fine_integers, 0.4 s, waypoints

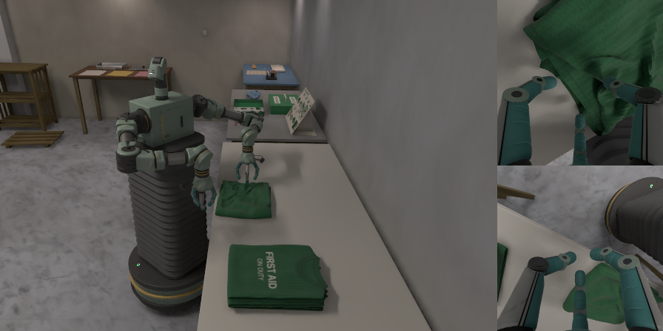R 507 -180 130, 0 0 -100, -64 77 0, 30, tips 0 -16 146, 23 13 146, -23 13 146. L 393 246 52, 13 -15 -98, 63 -75 20, 81, tips 0 48 146, 42 -24 147, -42 -25 147. Base. Camera 1497 -1073 983, -57 69 -44, 76 65 2
50658,-18048,13049,-10678,29526,35,2971,0,-1570,14635,2263,1304,14638,-2314,1342,14642,39328,24632,5196,27740,10145,1027,8124,0,4840,14620,4186,-2417,14671,-4246,-2470,14677,0,0,0

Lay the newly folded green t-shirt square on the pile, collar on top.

50301,-16108,13093,-10688,29532,54,2949,0,-1512,14724,2278,1301,14633,-2322,1353,14637,40678,25012,9474,28437,10385,641,8129,0,4807,14662,4153,-2414,14662,-4236,-2468,14680,-5,-10,-4
